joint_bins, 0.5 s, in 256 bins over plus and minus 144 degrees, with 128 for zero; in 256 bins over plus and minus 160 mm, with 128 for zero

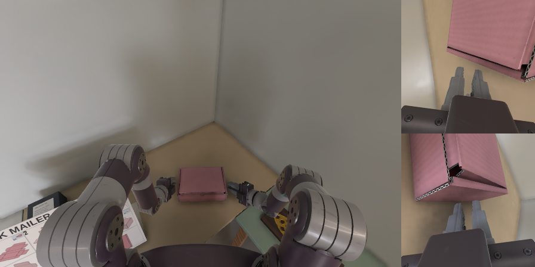R joints 22 28 85 63 -67 -61 -64, 450 -151 47, 65 60 -46, 57 2 82, 16. L joints 0 17 71 96 -15 -57 -81, 454 143 85, 77 -21 -61, -62 -2 -78, 16. Torso joints 747. Base. Camera 25 0 827, 72 0 -69, 1 -100 0

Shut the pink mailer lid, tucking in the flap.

128 128 128 128 128 128 128 42 127 133 131 124 130 123 127 43 128 128 128 128
